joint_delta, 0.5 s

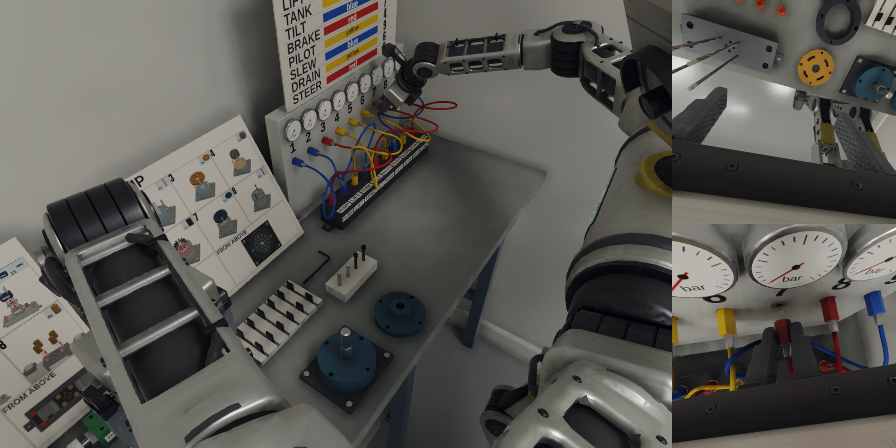R joints 92 52 -107 65 69 -45 -157, 651 -455 164, 60 -22 -77, -3 -97 26, 15. L joints -16 118 21 100 117 -88 19, 386 406 317, 0 0 -100, 0 -100 0, 110. Torso joints 435. Base. Camera 117 502 735, 45 -60 -67, -82 -57 -4

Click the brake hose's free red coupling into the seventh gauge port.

R484458516422533522451485 L495503502497502502499500 B500500500
